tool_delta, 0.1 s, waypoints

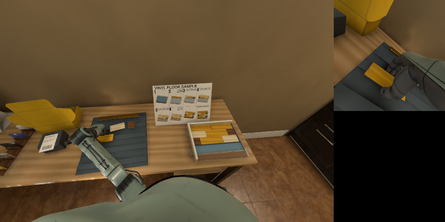R -450 763 425, 0 100 0, -16 0 99, 52, tips 20 21 149, 31 92 150, 9 93 150, -13 50 70. Base. Head 23 49. Camera 1655, 0 75 66, 100 0 0

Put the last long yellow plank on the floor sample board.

R500500492500500500486t501510499i500495499m500495499r500500498 B500500500
